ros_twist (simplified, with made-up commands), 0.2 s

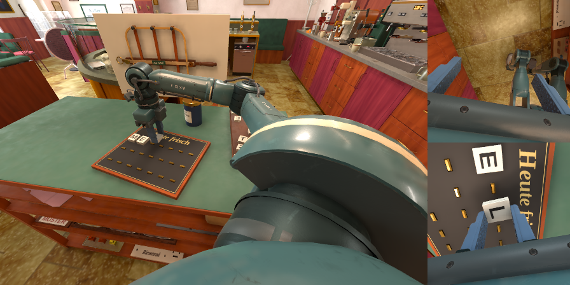R 506 -330 58, -1 1 -100, 35 -94 -1, 37. L 310 349 190, 0 0 -100, 0 -100 0, 110. Base. Head -55 40. Camera 78 -70 413, 44 -63 -64, -82 -57 0

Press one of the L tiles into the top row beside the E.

right_twist: {linear: {x: 0.084, y: 0.040, z: -0.030}, angular: {x: -0.03, y: 0.01, z: -0.39}}
right_gripper: {position: 0.027}
left_twist: {linear: {x: 0.000, y: 0.000, z: 0.000}, angular: {x: 0.00, y: 0.00, z: 0.00}}
left_gripper: {position: 0.110}
cmd_vel: {linear: {x: 0.000, y: 0.000}, angular: {z: 0.00}}
head: {pan: 0.00, tilt: 0.00}
